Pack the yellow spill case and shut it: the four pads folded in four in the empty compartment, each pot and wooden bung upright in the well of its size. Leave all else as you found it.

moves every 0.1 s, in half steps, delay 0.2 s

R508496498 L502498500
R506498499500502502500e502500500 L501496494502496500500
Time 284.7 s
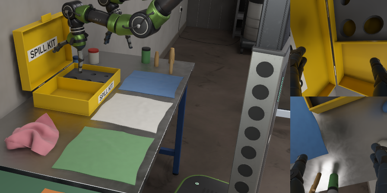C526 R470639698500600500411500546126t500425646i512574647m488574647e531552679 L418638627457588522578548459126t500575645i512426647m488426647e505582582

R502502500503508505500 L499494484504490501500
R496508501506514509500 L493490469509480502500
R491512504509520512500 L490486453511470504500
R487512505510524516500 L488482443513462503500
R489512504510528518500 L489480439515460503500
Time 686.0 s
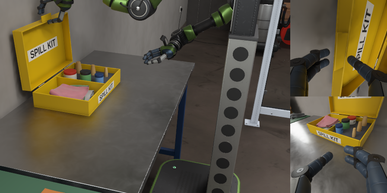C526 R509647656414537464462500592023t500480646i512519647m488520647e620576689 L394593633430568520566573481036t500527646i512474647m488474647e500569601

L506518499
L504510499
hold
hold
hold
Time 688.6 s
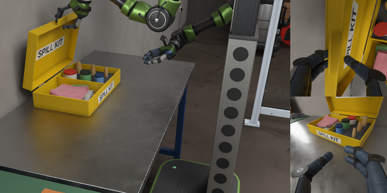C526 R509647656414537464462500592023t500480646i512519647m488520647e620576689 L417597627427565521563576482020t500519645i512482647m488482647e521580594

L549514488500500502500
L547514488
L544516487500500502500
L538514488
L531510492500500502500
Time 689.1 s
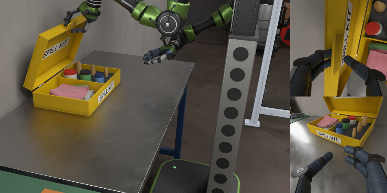C526 R509647656414537464462500592023t500480646i512519647m488520647e620576689 L425600625426564521562577482020t500519645i512482647m488482647e531583591

L521506494
L512502498
hold
L502500500
Lt500499500
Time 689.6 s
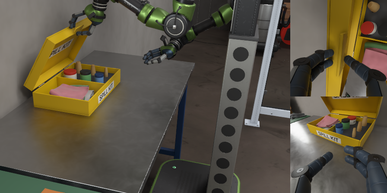C526 R509647656414537464462500592023t500480646i512519647m488520647e620576689 L429602624426564521561577482021t500520645i512482647m488482647e536584590

hold
L506500499
L514504497
L525510493500500502500
L535518491t500499500
L542522487
L547524488500500502500
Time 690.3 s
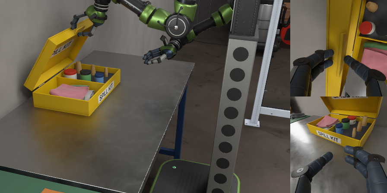C526 R509647656414537464462500592023t500480646i512519647m488520647e620576689 L433604622425563521561577482020t500520646i512482647m488482647e540584588

L550530486500500502500
L552534485501500504500
L552538485503500505500t500498500
L551540487504500507500
L551542487504500507500
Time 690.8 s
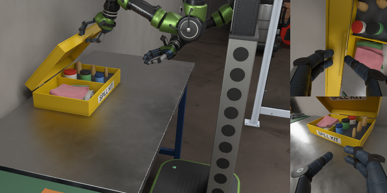C526 R509647656414537464462500592023t500480646i512519647m488520647e620576689 L442610620424562521559579483021t500520646i512482647m488482647e552585584

L549544488502500508500
L546546486502500508500t500498499
L544548487502500510500
L542552487502500512500
L541554490505500515500
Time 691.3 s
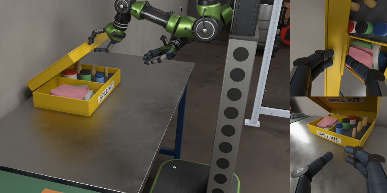C526 R510647656414537464462500592023t500480646i512519647m488520647e620576689 L451619617421557522555582484020t500519646i512482647m488482647e566583579

L539556490506500519500
L537558490506500521500
L535558491506500521500t500497499
L531556492506500519500
L529556492504500520500
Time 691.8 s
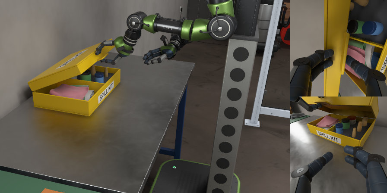C526 R510647656414537464462500592023t500480646i512519647m488520647e620576689 L459632615414544524543590488020t500520646i512482647m488482647e579579574

L525554493504500520500
L523554493504500520500
L521552494506500517500
L519550494506500517500
L518548496505500515500
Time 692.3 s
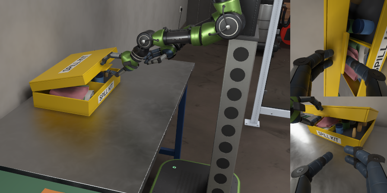C526 R510647656414537464462500592023t500480646i512519647m488520647e620576689 L463642614409532526531595491020t500520646i512482647m488482647e583577572

L514544497503500514500
L510540498502500512500t500497498
L507536496502500512500
L508534498504500511500
L506530499504500509500t500497499
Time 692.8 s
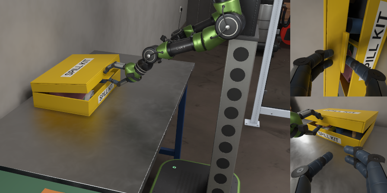C526 R510647656414537464462500592023t500480646i512519647m488520647e620576689 L465652613406522526521597494020t500519645i512482647m488482647e582578572

L506526499502500508500
L506522499501500506500
L506520499501500506500
L504518499501500506500
L504516501t500496500
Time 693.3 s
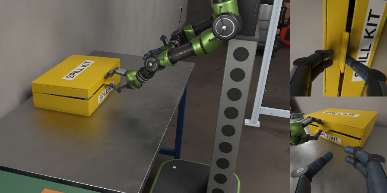C526 R510647656414537464462500592023t500480646i512519647m488520647e620576689 L466657613405516527515599495020t500519645i512482647m488482647e580579572

L502514502501500504500
L502512500501500504500
L502512500501500504500
L502512500501500504500
L502510500t500500499
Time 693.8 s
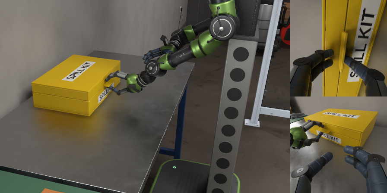C526 R510647656414537464462500592023t500480646i512519647m488520647e620576689 L466660613404512527512599496017t500516645i512482647m488482647e578580573

Lt500502500
Lt500503501
hold
hold
Lt500501500
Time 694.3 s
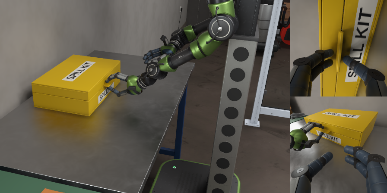C526 R510647656414537464462500592023t500480646i512519647m488520647e620576689 L467661613404511527511599496020t500519646i512482647m488482647e577580573

hold
L498500500
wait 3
Rt500497500i500504500m500503500 L508500498t500504500i500496500m500496500
R502498500t500488500i500512500m500512500 L515500495t500512500i500488500m500488500
R502496500t500480500i500520500m500520500 L525500493t500520500i500480500m500480500
R504494499t500475500i500526500m500526500 L533498491t500525500i500474500m500475500
